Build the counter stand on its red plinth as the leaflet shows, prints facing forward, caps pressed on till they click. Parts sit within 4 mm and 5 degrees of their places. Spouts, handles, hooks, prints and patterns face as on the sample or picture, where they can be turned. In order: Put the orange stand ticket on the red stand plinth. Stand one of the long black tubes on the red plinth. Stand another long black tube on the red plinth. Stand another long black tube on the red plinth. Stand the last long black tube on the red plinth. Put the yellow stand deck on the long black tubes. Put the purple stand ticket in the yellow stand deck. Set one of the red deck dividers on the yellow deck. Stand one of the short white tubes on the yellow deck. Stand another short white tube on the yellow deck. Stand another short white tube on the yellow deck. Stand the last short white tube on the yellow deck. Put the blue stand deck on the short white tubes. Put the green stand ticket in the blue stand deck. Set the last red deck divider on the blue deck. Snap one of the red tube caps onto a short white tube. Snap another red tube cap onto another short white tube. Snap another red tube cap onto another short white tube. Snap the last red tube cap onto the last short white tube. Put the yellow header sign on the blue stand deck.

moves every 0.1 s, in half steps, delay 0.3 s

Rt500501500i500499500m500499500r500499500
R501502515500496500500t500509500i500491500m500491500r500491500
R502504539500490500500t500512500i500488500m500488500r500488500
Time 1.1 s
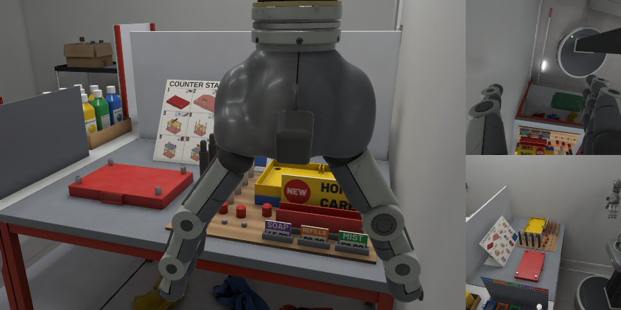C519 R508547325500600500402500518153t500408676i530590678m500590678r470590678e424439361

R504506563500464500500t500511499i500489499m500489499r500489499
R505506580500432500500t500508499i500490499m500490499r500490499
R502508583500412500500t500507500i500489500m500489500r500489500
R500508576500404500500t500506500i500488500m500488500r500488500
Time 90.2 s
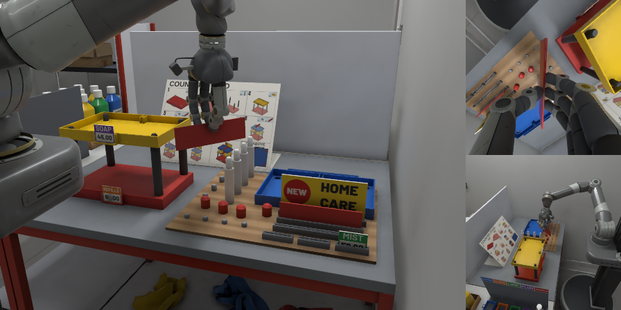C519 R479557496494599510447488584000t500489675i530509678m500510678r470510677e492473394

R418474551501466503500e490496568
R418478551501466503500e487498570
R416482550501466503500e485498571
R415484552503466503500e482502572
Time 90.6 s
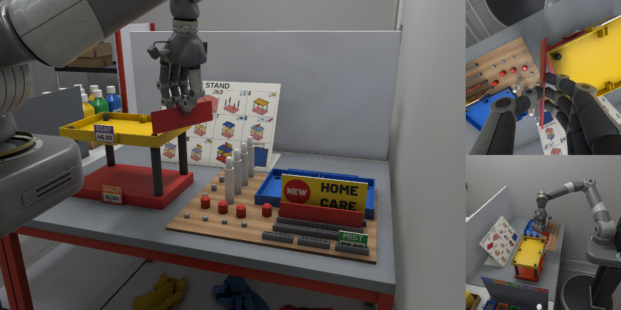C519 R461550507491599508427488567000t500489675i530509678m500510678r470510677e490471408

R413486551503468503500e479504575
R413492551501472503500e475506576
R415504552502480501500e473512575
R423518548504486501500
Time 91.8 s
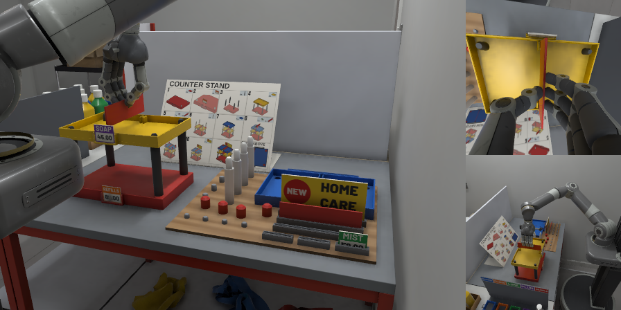C519 R422552531485599506407484532000t500489675i530509678m500510678r470510677e480475441

hold
R497510501
R497522501
R497530501502502501500
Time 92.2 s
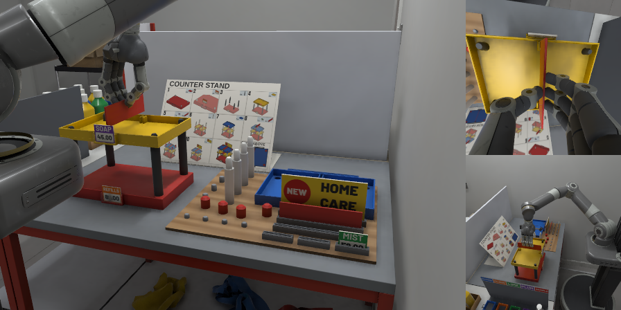C519 R423552531485599506407484532000t500489675i530509678m500510678r470510677e481475441

R500530500
R501528498500500500500e506518506
R500524500t500520490m500487494e506518506
R500514500
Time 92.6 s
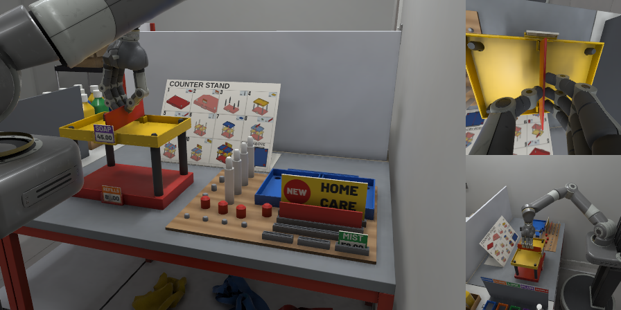C519 R422558531485599507407484533000t500489675i530509678m500510678r470510677e482478442

hold
hold
Rt500515493i500490496m500491496r500491496
R500506500t500505498i500497499m500497499r500497499
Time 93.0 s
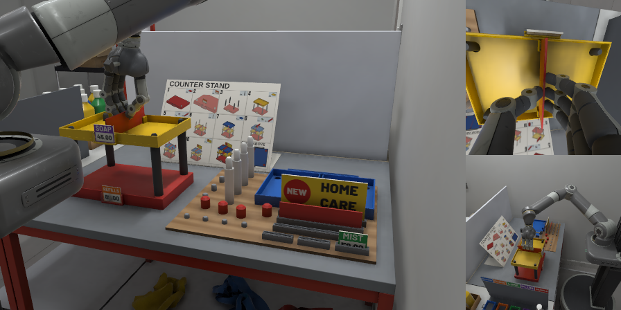C519 R422561531485599506407484533000t500489675i530509678m500510677r470510677e482480442

Rt500499500i500501500m500501500r500501500
Rt500498500i500502500m500502500r500502500
Rt500497500i500503500m500503500r500503500
Rt500497500i500503500m500503500r500503500
Rt500497500
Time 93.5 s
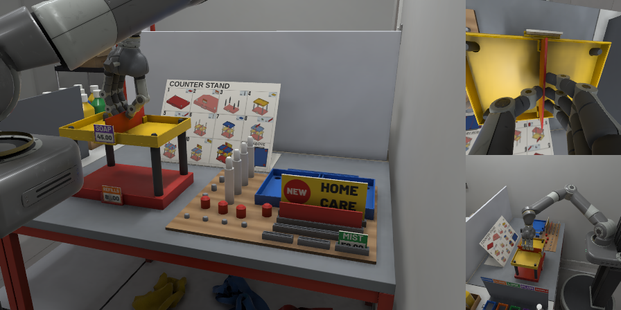C519 R422561531485599506407484533002t500487675i530511678m500512678r470512678e482480442

Ri500503500m500502500
R500496500t500498500r500501500
R500486500m500501500
R500474500m500501500r500501500
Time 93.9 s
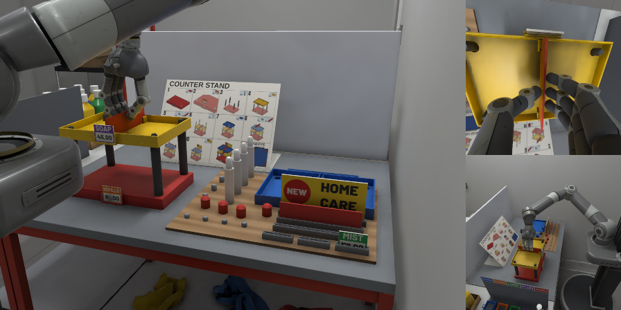C519 R422561531485599506407484533007t500484675i530514678m500514678r470515678e482480443

R500470500
R500474500
R500486500
R500496500
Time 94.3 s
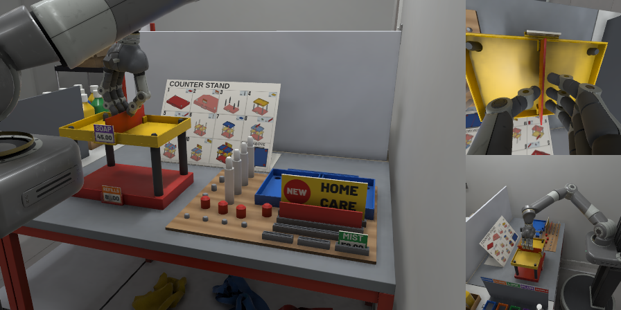C519 R422557531485599506407484532010t500482675i530516678m500516678r470516678e481477442

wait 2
Rt500499501i500501500m500501501r500501501
Rt500489505i500516504m500511504r500515504
Rt500469508i500553505m500535507r500545506
Rt500441504i500581494m500557503r500578496
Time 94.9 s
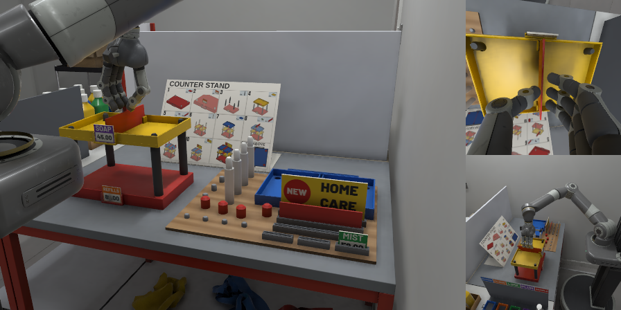C519 R422555531485599506407484533011t500482675i530516678m500516678r470516678e481476441

Rt500440498i500585477m500560496r500582481
Rt500452492i500550481m500542493r500554480
Rt500474492i500521488r500525486
Ri500513490r500515489
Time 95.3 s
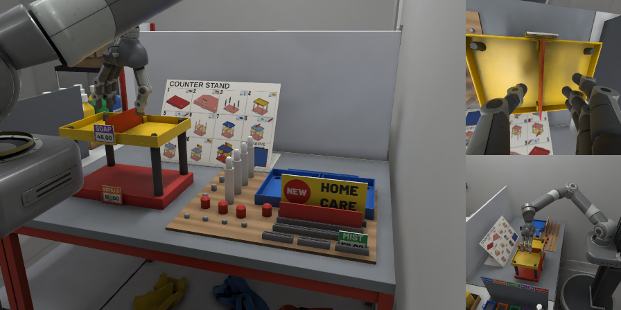C519 R422555531485599506407484533114t500433683i530594676m500570684r470590678e481476441

Rt500495498m500502499r500511492
R503498499t500502499m500496499r500509493
R518490491498506499500t500511500m500488500
R537484485498516499500t500511500i500501499m500489500e511492472
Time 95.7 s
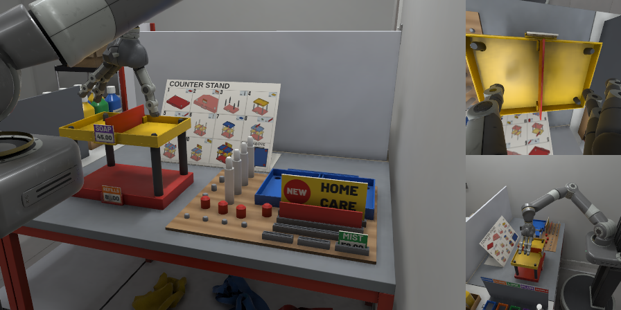C519 R422555531485599506407484533153t500408676i530622659m500591678r470620660e481476441

R551490479494536500500t500510499m500489499e516494465
R559500475491556501500t500508499m500490499e514492465
R556506478490564499500t500507500m500489500e511490466
R549508478490566499500t500506500m500488500e507492473
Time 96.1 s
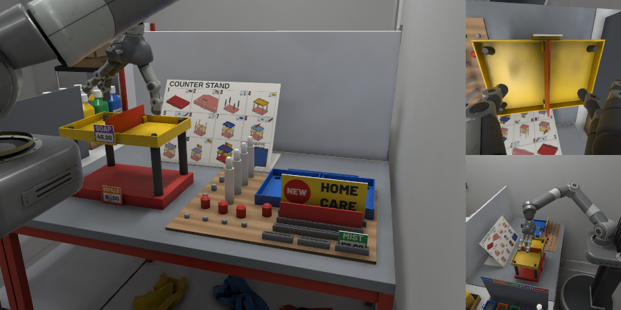C519 R429553528486599506413485546134t500420676i530624658m500577678r470624657e483475436

R546508482490566499500t500507500m500488500e506492475
R546510482490566499500t500507499m500488500e506492477
R547512480492564497500t500508499m500488500e506492477
R545512479492564497500t500508499m500488500e506494477
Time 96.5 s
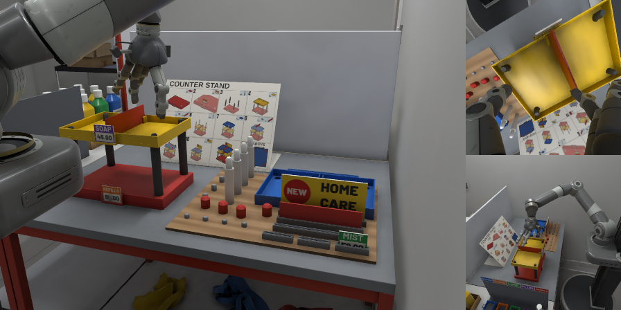C519 R441554523489599505447490584111t500428676i530623659m500562678r470624657e485473429

R544512481492566497500t500509500m500488500e505494478
R546514484493566496500t500509500m500488500e504494480
R546514482495566496500t500510500m500488500e503494480
R544512481495566496500t500510500m500488500e503496478
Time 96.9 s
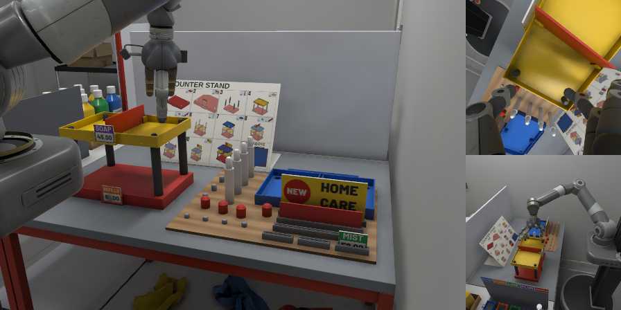C519 R451557519493600503495496600088t500437676i530623659m500548678r470624657e487472424

R545512479495566496500t500510500m500488500e504496480
R546514482497566497500t500512500m500488500e504496482
R546516482497566497500t500512500m500495500e504496482
R544516481497566495500t500512500m500495500e503498484
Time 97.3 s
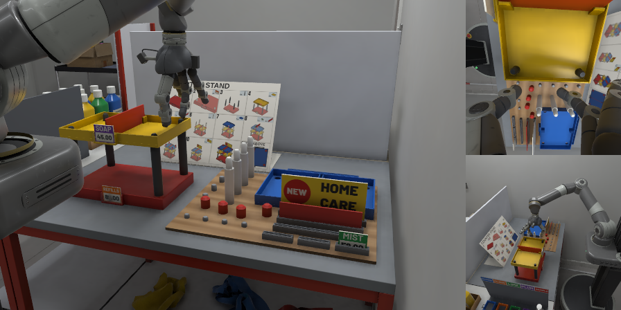C519 R460560515497600502539499592065t500447676i530623659m500535678r470624657e487471421

R544514481497566495500t500512500m500496500e503498484
R544514481499566496500t500512500e503500484
R544516483500566494500t500512500e503500486
R544518483500566494500t500503499i500501499m500494498r500499501e502500488
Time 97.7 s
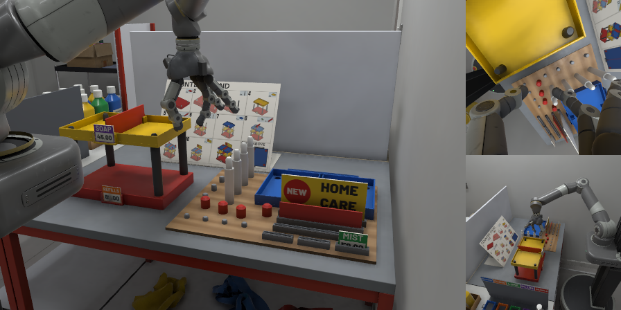C519 R471563511500600501580499560043t500460676i530623659m500526678r470624657e488470417

R544518481500566494500t500511496i500499501m500479492r500495504e504502489
R547520480500566494500t500502500i500502498m500498500r500501500
R551530479502562494500t500511497i500499500m500489496r500497503
R553540480502552494500t500500502i500503497m500512504r500503498
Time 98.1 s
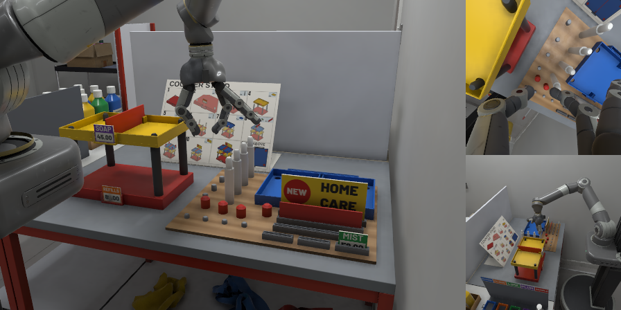C519 R482567506505600499600495506022t500472675i530622659m500516675r470623658e489471413

R539542484501532496500i500505496e514524490
R520538490i500505496
R506524496i500503497
hold
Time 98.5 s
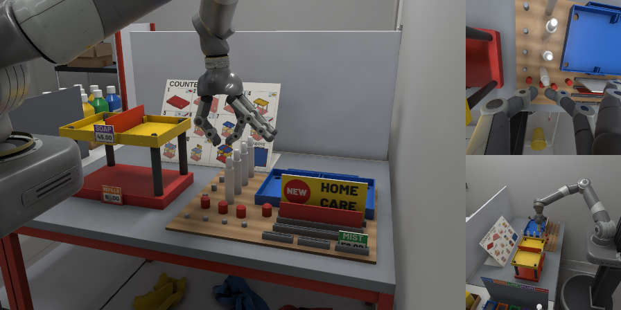C519 R493575502507600498595492468020t500476675i530622660m500519677r470624658e491474410

R497500501500500500500i500501499
Ri500504497
R500500500
Ri500502498
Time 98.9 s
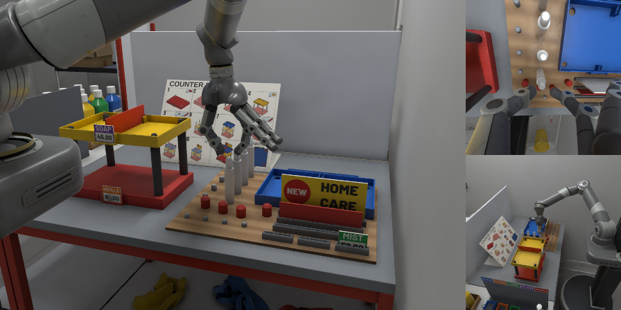C519 R493578501508600498594492468026t500474676i530622660m500523678r470624658e492476410

hold
hold
R500520500
R500538500
R499546502
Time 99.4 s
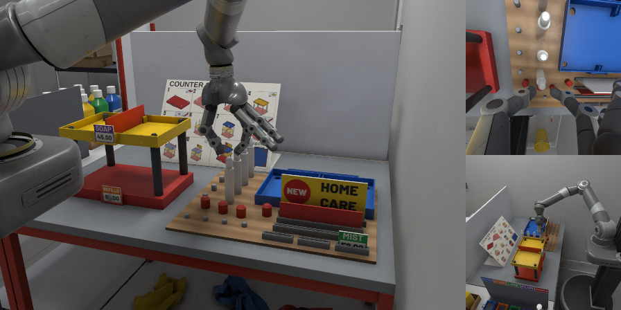C519 R493578501508600498594492468026t500474676i530625656m500523678r470624658e492476410

R500540500
R500524500
hold
hold
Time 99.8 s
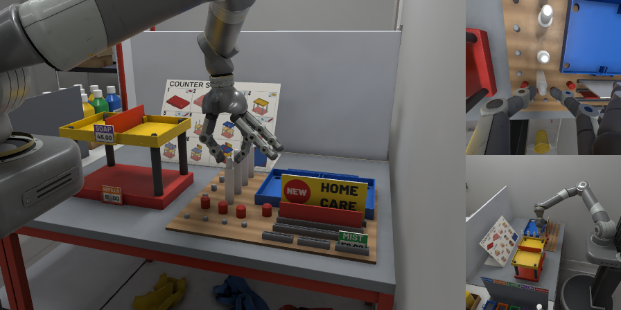C519 R493587502507600497594492468026t500474676i530625656m500523678r470624658e494480412

hold
Rt500505500m500495500
hold
Rt500505500m500495500
Rt500505500m500495500
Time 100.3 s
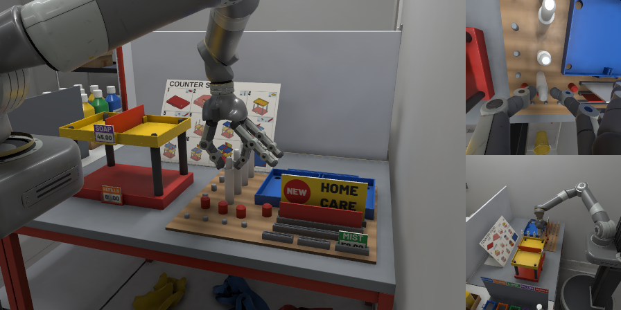C519 R493588502508600498594492468025t500474676i530625656m500523678r470624658e494480413

Rt500505500m500495500
Rt500502499i500499501m500497499
Rt500507497i500495504m500489495r500498501
Rt500512494i500493506m500481491r500494505
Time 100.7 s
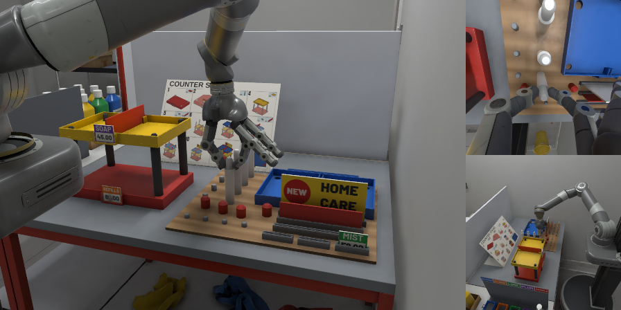C519 R493588502508600498594492468014t500480676i530625656m500518679r470624658e494480413

R500490500t500514494i500493506m500479490r500492507e502502494
R500472500i500492506m500479491r500493505
R496454499i500492506r500494504
R489440501i500492506r500495504
R476428503i500492505r500493505e484462492
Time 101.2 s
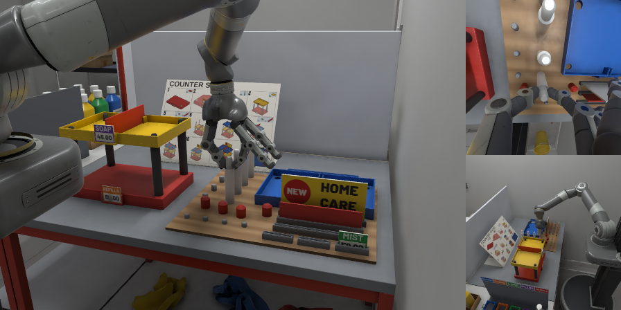C519 R493587502507600498594492468011t500481675i530618663m500516677r470615665e494480412

R460418506i500492505e478458495
R447414508i500492505r500498501e473454499
R438416509i500492504r500502499
R436418508
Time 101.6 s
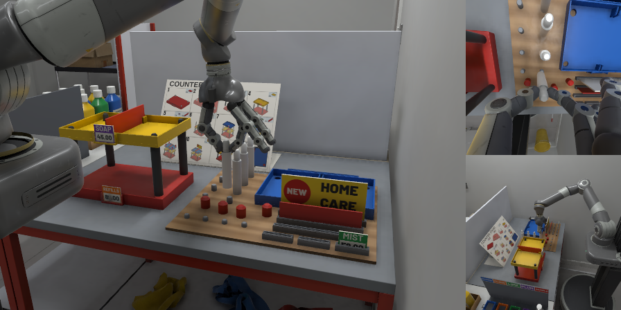C519 R490572502508600498594492468011t500481675i530608670m500516677r470608671e490471410

R438420509499500502500
R434422509i500496502e472464508
R431424511e473468510
R426432513e469468517
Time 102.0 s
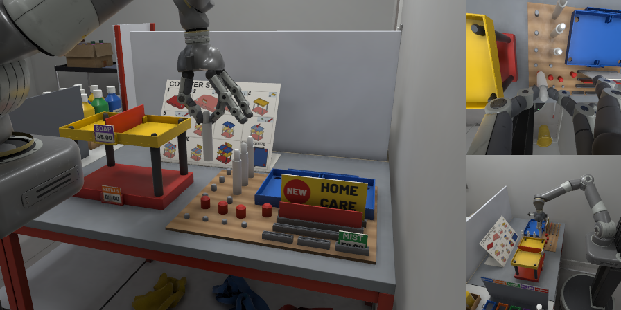C519 R476553504508600498594492468011t500481675i530599675m500516677r470606672e482460410

R417442515e468472525
R410456518e470478532
R406466522e470482539
R404472521e471486543
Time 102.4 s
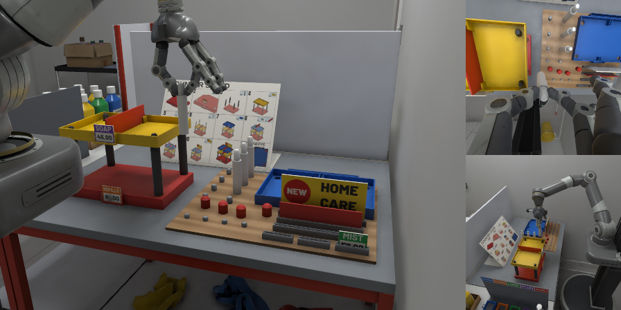C519 R462539506507600498594492468011t500481675i530596676m500516677r470606671e477454412

R402476522e470490547
R400478522e469490549
R400482522e466492552
R402488522e465496554
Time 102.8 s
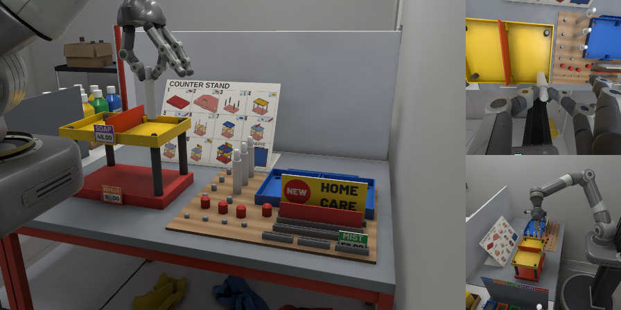C519 R439530511508600498594492468011t500481675i530595676m500516677r470606671e469449423

R400496522e464502558
R399502523e461504559
R399508523e459508560
R402516522e458514562
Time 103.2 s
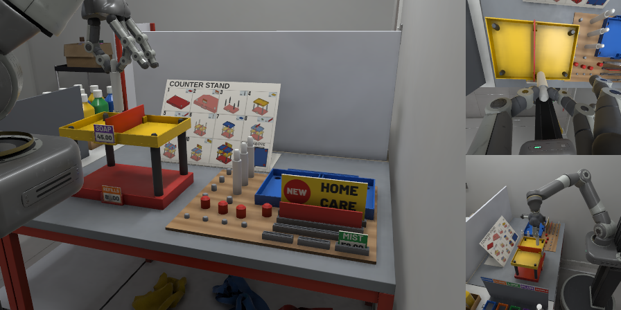C519 R416527516508600498594492468011t500481675i530595676m500516677r470606671e461448435

R407528520e460518563
R427536518
R457538509
R485530501
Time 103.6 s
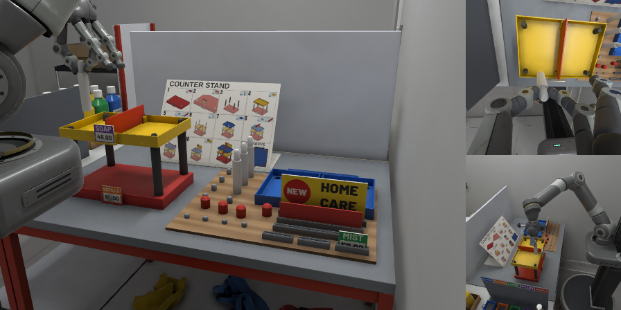C519 R394529521508600497594492468011t500481675i530595676m500516677r470606671e451451449

R498514499
hold
hold
hold
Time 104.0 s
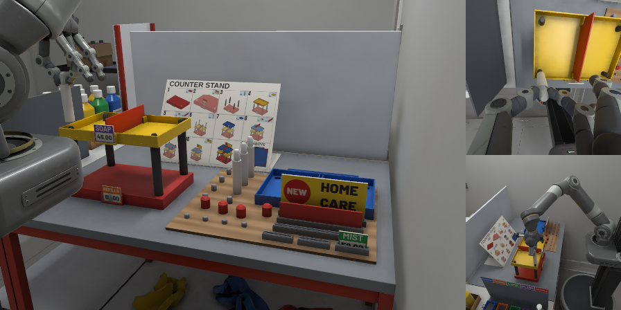C519 R386537523507600498594492468011t500481675i530595676m500516677r470606671e448453454

hold
R499514502
R497528501
R499534502e508520513
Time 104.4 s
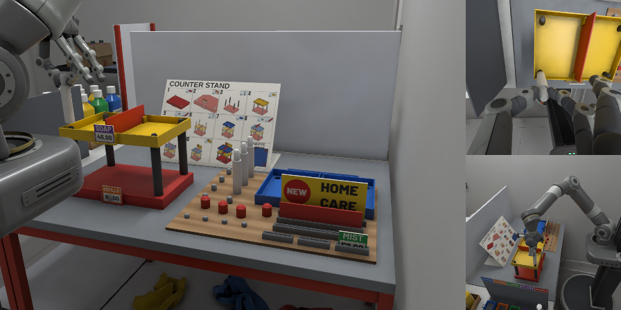C519 R386537523507600498594493468011t500481675i530595676m500516677r470606671e449453454

R500534500
R501534498
R501536498
R502534501
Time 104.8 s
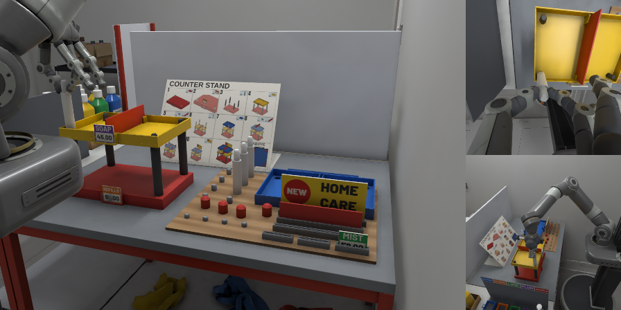C519 R385542523507600498594493468011t500482675i530595676m500516677r470606671e450456457

R502536501
R502536501
hold
hold
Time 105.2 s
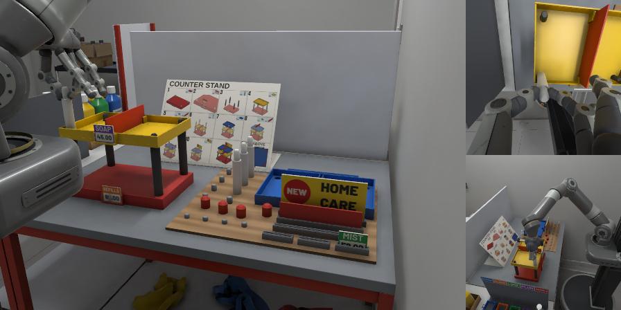C519 R385546523507600499594493468011t500483674i530595676m500517676r470606671e450457458

R504518501t500506498m500489497r500501499
R504504501t500500501m500499500r500501500
R503502499t500499500m500501500r500501500
Rt500498500m500502500
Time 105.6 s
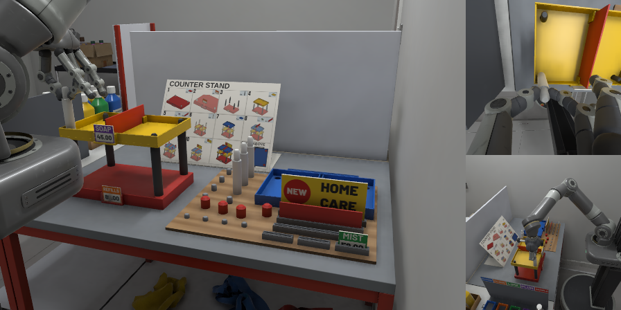C519 R385546523508600499594492468011t500483674i530595676m500517676r470606671e449457457

Rt500498500
hold
R502502501
R502498501t500498500e505504504
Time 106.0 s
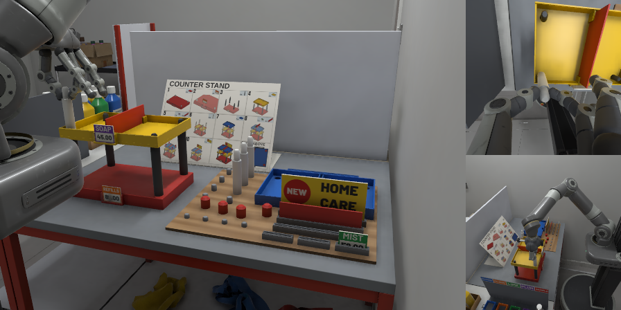C519 R385546523507600498594493468015t500482674i530595676m500520676r470607671e449457457

R502478501e501496498
R504456499m500499500e496484486
R522438497t500498500i500505497r500504497
R546436496i500507497r500505497
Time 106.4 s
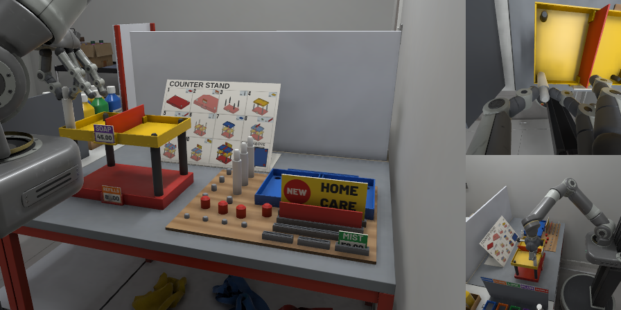C519 R385544523507600498594493468017t500480674i530595676m500520676r470606672e450457457

R575466496t500497501i500515491m500502501r500511492
R594498496t500497501i500518489m500503501r500509494e546498458
R601520496i500516489m500503501r500512491e552510463
R599530495t500498501i500513490e547512465
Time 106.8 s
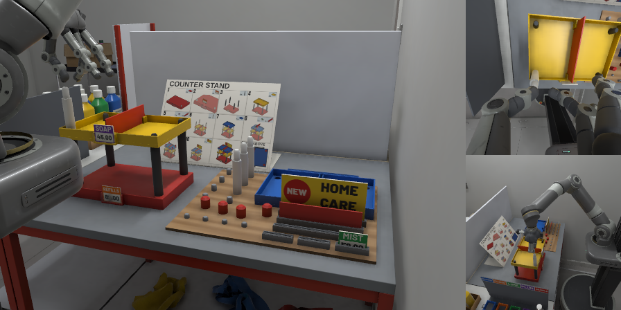C519 R395532522507600498594493468019t500478674i530603672m500520677r470610669e453451448

R597536494t500498501i500509493r500508493e543514466
R597536494m500501501r500505496e540514467
R597538494r500505496e537516470
R597538494i500501499e537518472
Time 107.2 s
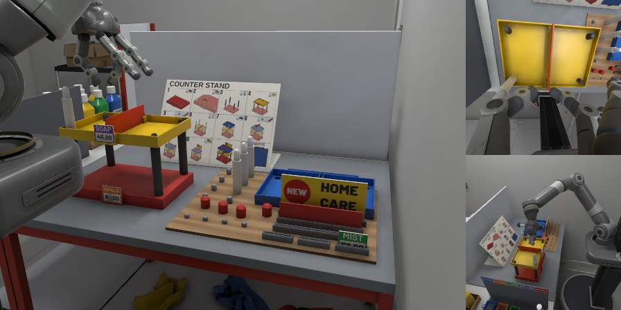C519 R417538521507600498594493468024t500475675i530622659m500522677r470619662e464453440

R594536496r500502498e534518473
R594536496r500502498e532518475
R597538494e529520476
R597538494r500503497e528522478
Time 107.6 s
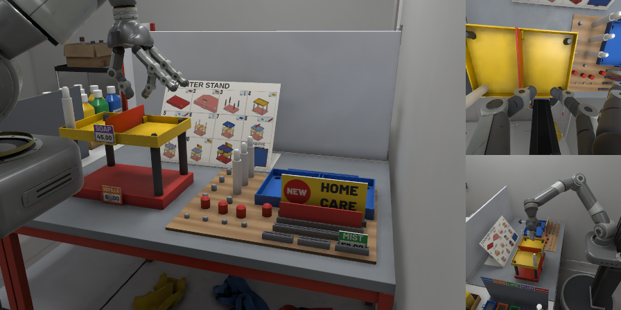C519 R439547520507600498594493468025t500475676i530624658m500523678r470623659e472457433

R594536496e528524480
R594536496e527524484
R594538496r500504496e526526485
R597540494e523526487
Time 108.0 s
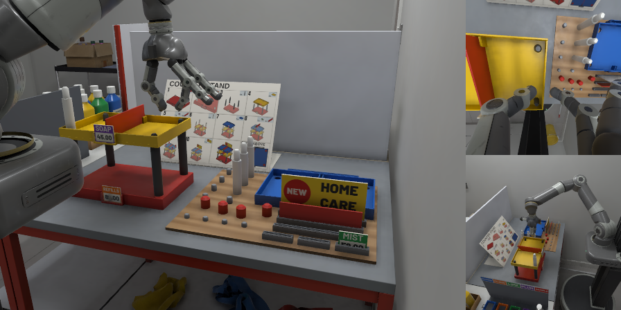C519 R460555519507600498594493468025t500475676i530623658m500523678r470622659e479463428

R594540496e522530491
R592540497e523532493
R588548496e522536497
R578556494e521538501
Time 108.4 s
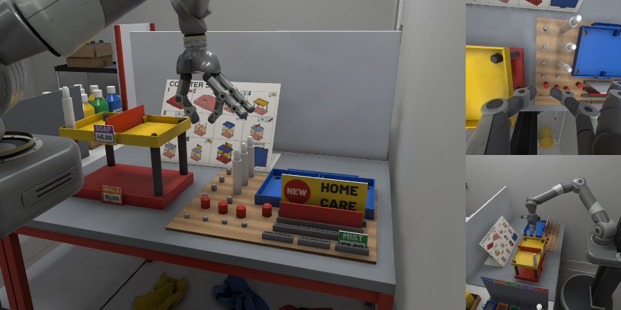C519 R482564518506600498594493468025t500475676i530623658m500523678r470622659e485469425

R549552497e516532501
R523542499e511524504
R506524500e505514504
hold
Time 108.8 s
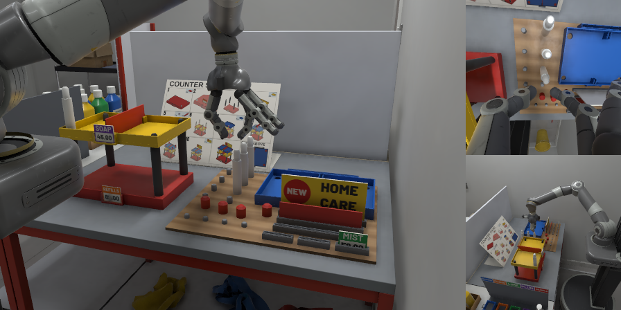C519 R498575517506600498594493468025t500475676i530623658m500523678r470622659e489477424

R498498499500500500500
hold
hold
R498520499
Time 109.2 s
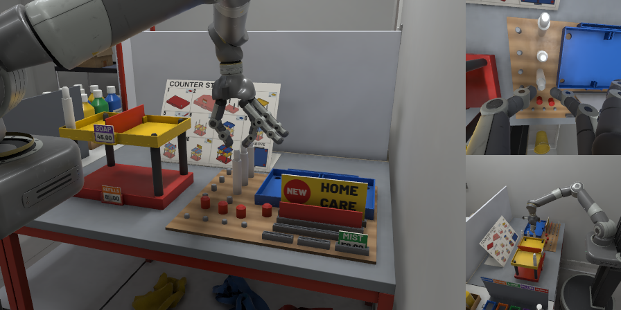C519 R499578517507600498594493468025t500475676i530623658m500523678r470622659e490479425

R496540499
R497548501
R499540502501500498500
R500522500
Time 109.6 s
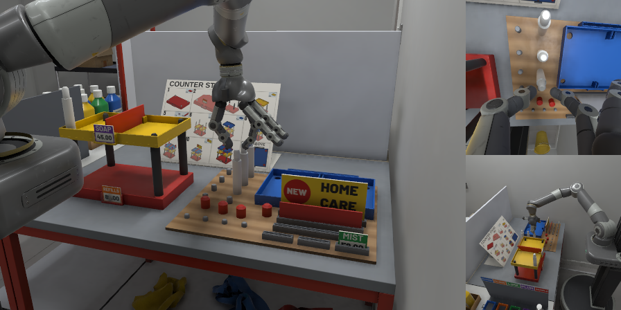C519 R499583517507600498594493468025t500475676i530623658m500523678r470622659e491481425

hold
hold
R500500500
Rt500504500m500495499r500503498
